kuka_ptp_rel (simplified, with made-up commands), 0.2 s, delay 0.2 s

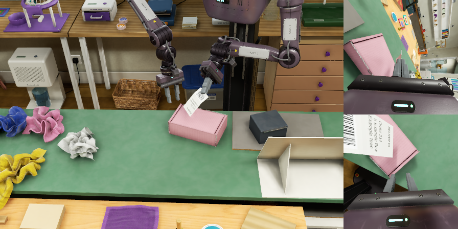R joints 96 40 -123 107 -45 -8 99, 470 -127 116, 18 20 -96, 81 -59 3, 30. L joints 12 14 -78 109 84 -39 60, 452 10 181, 91 2 -41, 38 -39 84, 0. Torso joints 821. Base. Camera 1692 515 1203, -67 -36 -65, -43 90 -5

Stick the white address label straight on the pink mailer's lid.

R: PTP_REL {A1 -0.05, A2 -0.26, A3 0.06, A4 -0.05, A5 -0.09, A6 -0.09, A7 0.21}
L: PTP_REL {A1 -1.61, A2 -2.67, A3 1.86, A4 -1.12, A5 -0.13, A6 1.70, A7 -1.33}
L: GRIP(0.0)
